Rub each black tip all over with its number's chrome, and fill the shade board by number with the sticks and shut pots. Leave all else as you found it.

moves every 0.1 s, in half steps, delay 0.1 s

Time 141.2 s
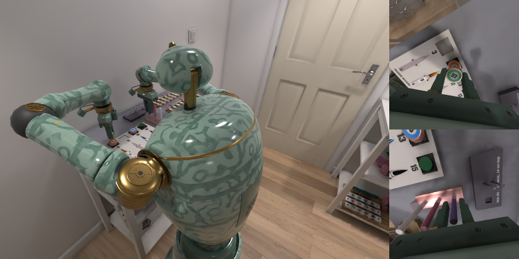C536 R439642487500600500418500557025e508604499 L408636425500600500473500596036e398570353

hold
R502500498500500500475
hold
hold
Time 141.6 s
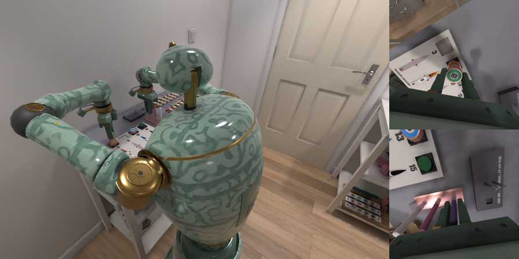C536 R439643487500600500418500557011e508605499 L408636425500600500473500596036e398570353

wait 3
R500476500
R500454500
R500440498
R501442492
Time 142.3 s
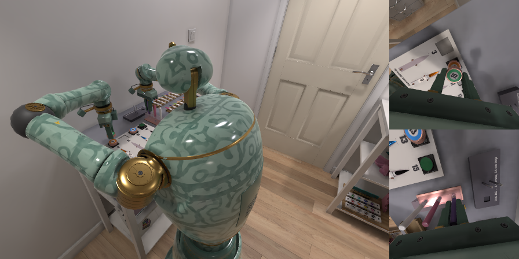C536 R439640487500600500418500557011e508602499 L408636425500600500473500596036e398570353

R494462464
R486484431
R482494410
R479496404e455492479
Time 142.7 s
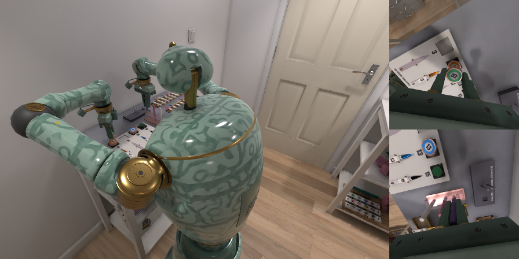C536 R437630480500600500418500557011e505595498 L408636425500600500473500596036e398570353

R482506415e457502479
R489514439
R496512468
hold
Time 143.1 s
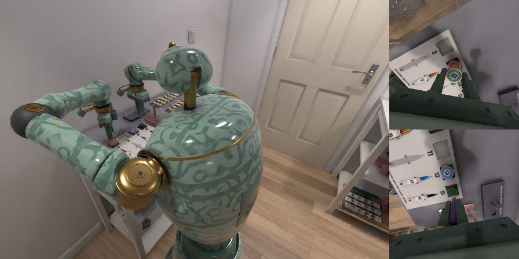C536 R433632463500600500418500557011e496594494 L408636424500600500473500596036e398570353

R500500498
hold
hold
hold
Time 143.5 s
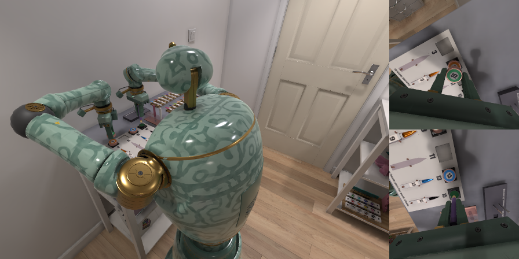C536 R433632461500600500418500557011e496594493 L408636425500600500473500596036e398570353

hold
R498514502
R496526504
R498524502
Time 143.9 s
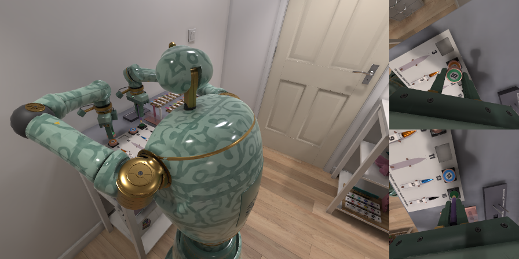C536 R433634461500600500418500557011e496595493 L408636424500600500473500596036e398570353

R500516502
R500506500
hold
hold
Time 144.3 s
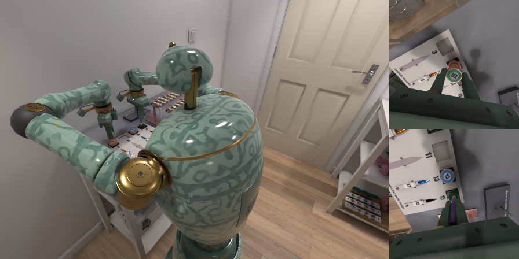C536 R432637462499600500418500557011e496598493 L408636424500600500473500596036e398570353

R510504503
R515504506
R507502507
R493502507
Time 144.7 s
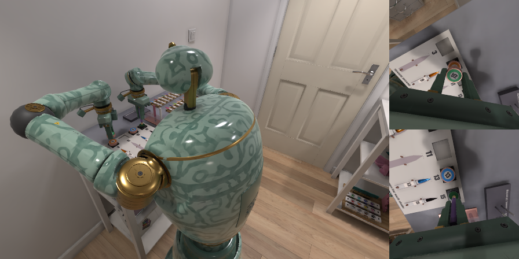C536 R434637462499600500418499557011e497598494 L408636424500600500473500596036e398570353

R486502498
R489502489502500500500
R498502484
R508504483
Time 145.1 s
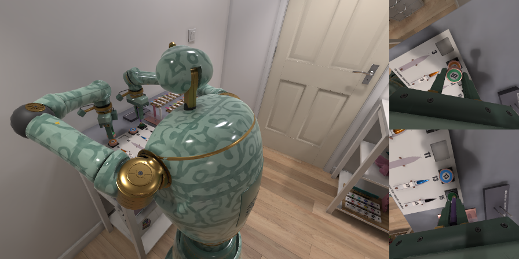C536 R432637462500600500418500557011e495597493 L408636425500600500473500596036e398570353

R515504490
R520502500
R520494500
R519488494
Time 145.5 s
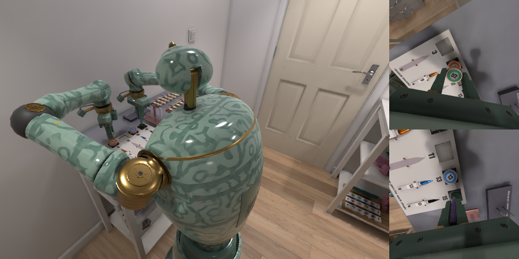C536 R434637460499600500418499557011e497597494 L408636424500600500473500596036e398570353

R528494481
R539508473e515508508
R537520476
R532526480
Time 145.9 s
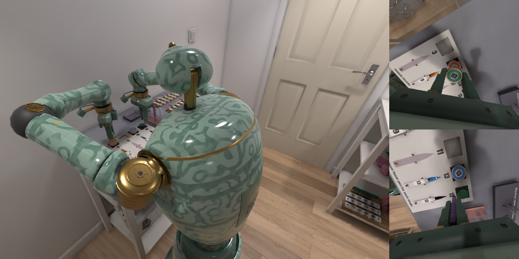C536 R440636457499600501418499557011e499596495 L408636424500600500473500596036e398570353

R532516480
R536504478
R538500478
R535500476
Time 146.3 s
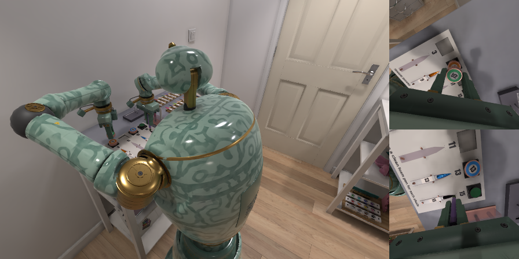C536 R446640453499600501418499557011e503598497 L408636425500600500473500596036e398570353

R520500480
R503500488
R490500497
R479502506
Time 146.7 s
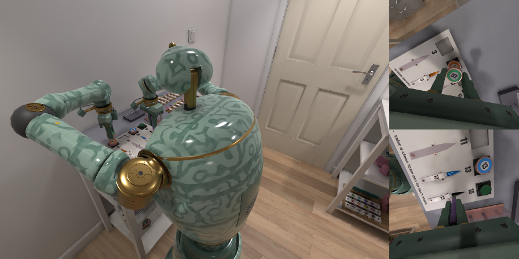C536 R451639450500600501418499557011e503597497 L408636425500600500473500596036e398570353

R462504520
R453506532
R471506526
R493504511
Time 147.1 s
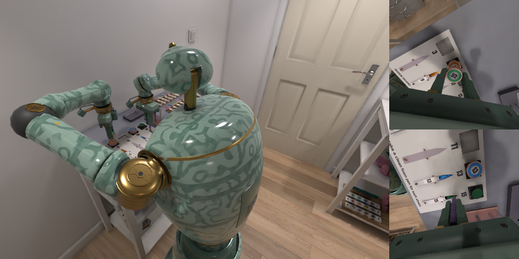C536 R445640453501600500418501557011e501598496 L408636424500600500473500596036e398570353

R515500490e504506502
R527500475
R535500470
R537502474
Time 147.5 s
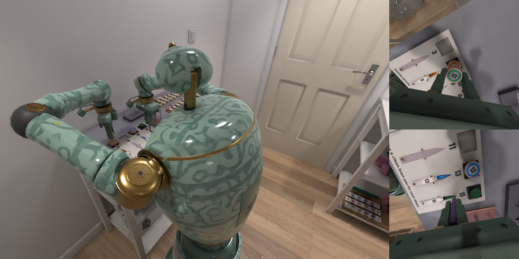C536 R446640452499600501418498557011e502598497 L408636425500600500473500596036e398570353

R527502487
R512502503
R495502513
R482504516
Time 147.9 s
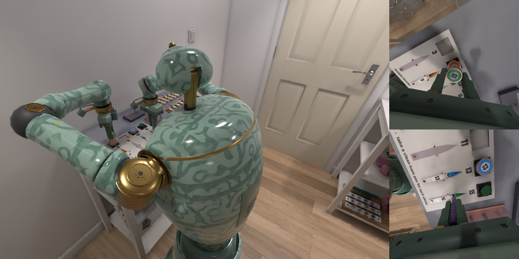C536 R451639449499600500418499557011e504597498 L408636424500600500473500596036e398570353

R467504524
R455506529
R466506518
R488500501
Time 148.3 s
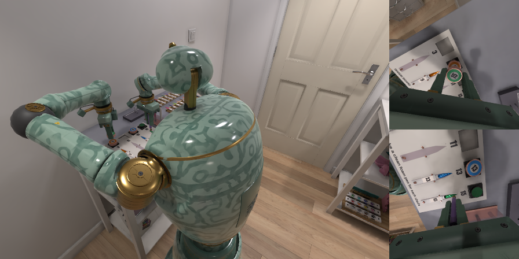C536 R445640454500600500418500557011e502598497 L408636424500600500473500596036e398570353

R515498488 L502498498
R532498478
R539498473e511500505
R535500474
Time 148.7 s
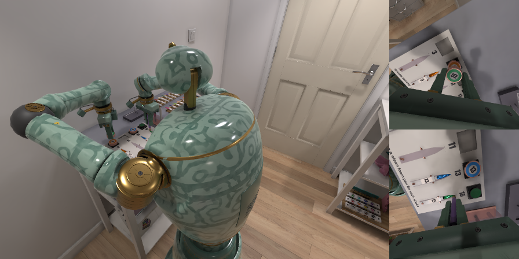C536 R446640453499600501418498557011e502598497 L408636425500600500473500596036e398570353

R511502491
R485504510
R464506522
R457508527
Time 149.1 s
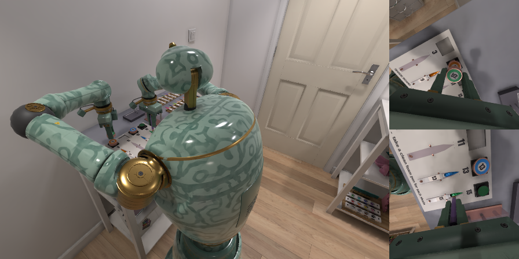C536 R449640451500600500418500557011e503598497 L408636424500600500473500596036e398570353

R470506518
hold
R498502502
hold
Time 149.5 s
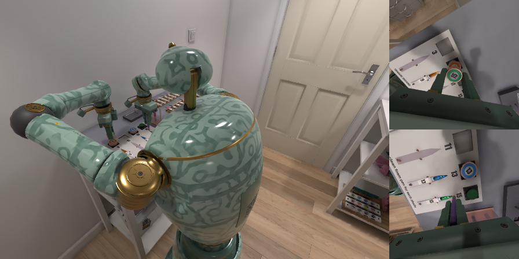C536 R443640455500600500418500557011e501599496 L408636424500600500473500596036e398570353

R496500502
R489484507
R477470513
R464470520
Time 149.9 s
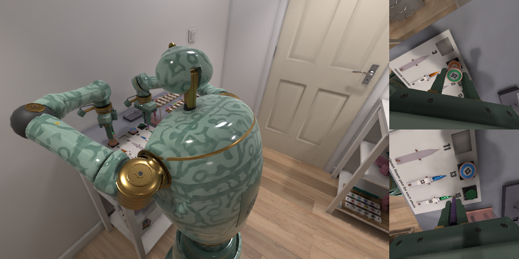C536 R442639455500600500418500557011e500598496 L408636424500600500473500596036e398570353

R457484529
R461500529
R474512519
R495510511
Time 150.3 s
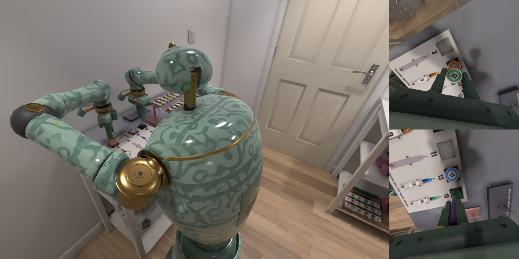C536 R434636461500600500418500557011e496596494 L408636424500600500473500596036e398570353

R511502505e511512505
R505502506
R493502505
R485502496
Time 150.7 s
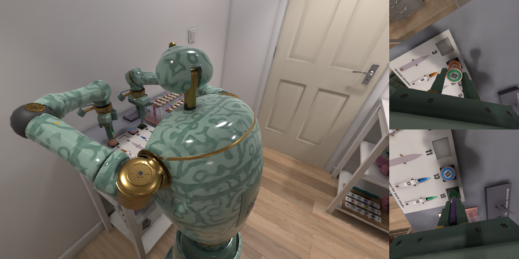C536 R434637463500600500418500557011e497598494 L408636424500600500473500596036e398570353

R488502487
R498502482
R510502483
R517502490
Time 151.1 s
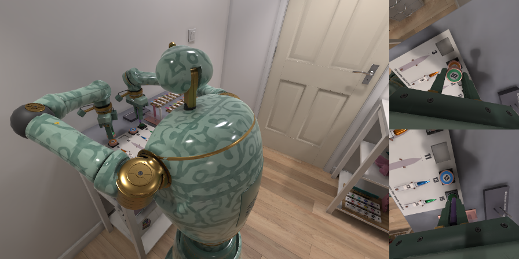C536 R432637461500600501418499557011e495598493 L408636424500600500473500596036e398570353

R520500500
R518494500
R517488494
R528494481
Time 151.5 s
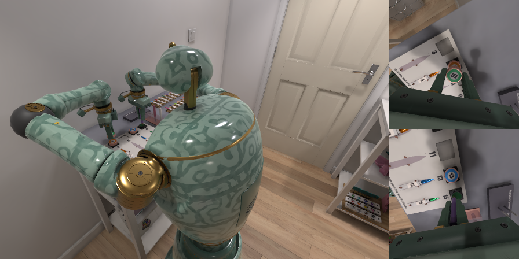C536 R435636460500600500418500557011e497597494 L408636424500600500473500596036e398570353

R539508471
R537520474
R530526480
R530518476
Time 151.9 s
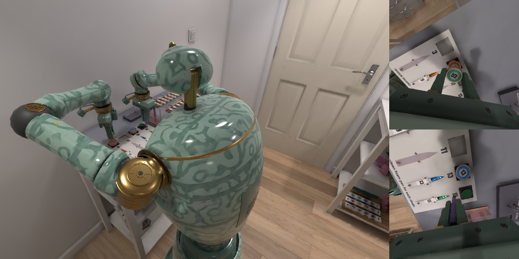C536 R442638455499600501418499557011e500597496 L408636424500600500473500596036e398570353

R531504472
R537500470
R537500474498500496500e506502503
R525502489
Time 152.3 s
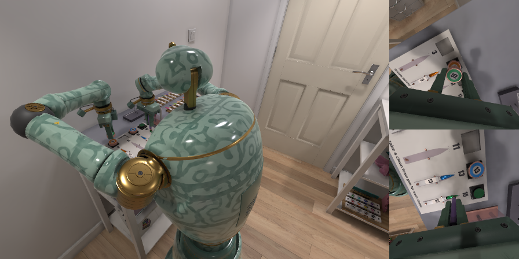C536 R448639450499600501418498557011e502597497 L408636424500600500473500596036e398570353

R510500503
R497502510
R484504516
R465504524
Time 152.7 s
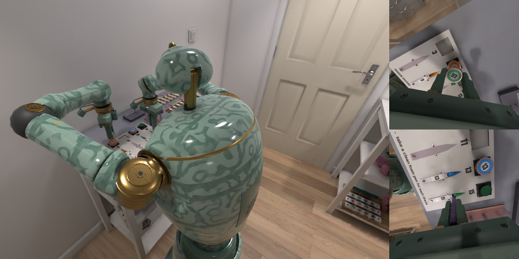C536 R451639450500600500418500557011e504598497 L408636424500600500473500596036e398570353

R455504527
R466504518
R490500501
R517498488
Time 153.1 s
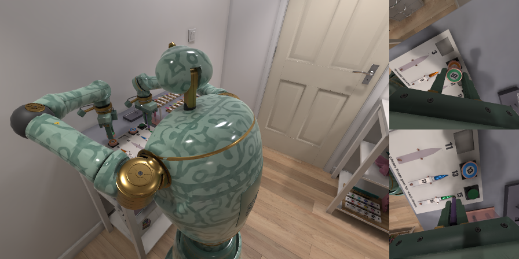C536 R443640454501600500418501557011e501599496 L408637424500600500473500596036e398570353

R534498480
R541498475
R537498474
R520500480
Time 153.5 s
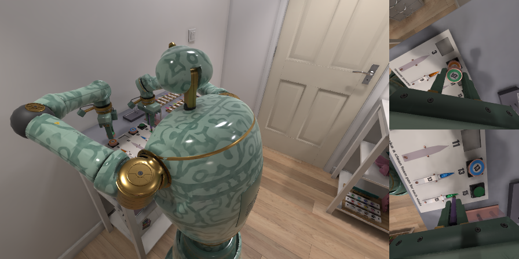C536 R449640451499600501418499557011e503597497 L408636425500600500473500596036e398570353

R505500489
R492502499
R481504508
R462504520
